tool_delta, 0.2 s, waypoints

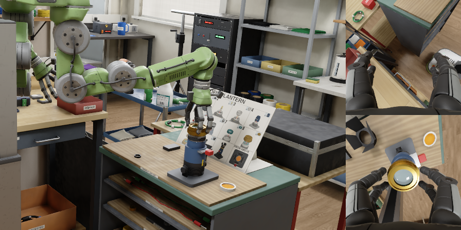R 136 524 1667, 0 100 0, 39 0 -92, 71, tips 19 -43 146, 18 44 146, -18 44 147, -18 -44 146. L -485 543 2107, 63 77 7, -16 22 -96, 126, tips 18 74 147, 18 -74 147, -18 -74 147, -18 74 147. Base. Camera 744, 2 28 96, 100 -8 0

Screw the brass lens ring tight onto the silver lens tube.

R500500500500500477499t500500500i500500500m500500500r500500500 L500500500500500500500 B500500500
